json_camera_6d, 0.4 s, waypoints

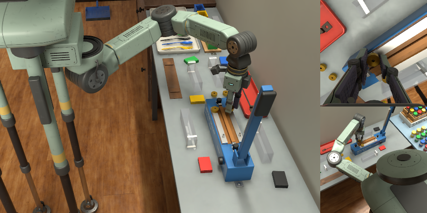R 245 -4 1256, -1 76 65, -49 57 -66, 23. Base. Camera 921, 1 -76 -66
{"arm": {"position": [0.245, -0.004, 1.256], "rotation": [0.873, 0.323, -0.366, -0.488, 0.568, -0.663], "gripper": 0.023}, "base": [0.000, 0.000, 0.000]}

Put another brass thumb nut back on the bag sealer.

{"arm": {"position": [0.245, -0.003, 1.257], "rotation": [0.746, 0.439, -0.500, -0.665, 0.484, -0.568], "gripper": 0.033}, "base": [0.000, 0.000, 0.000]}
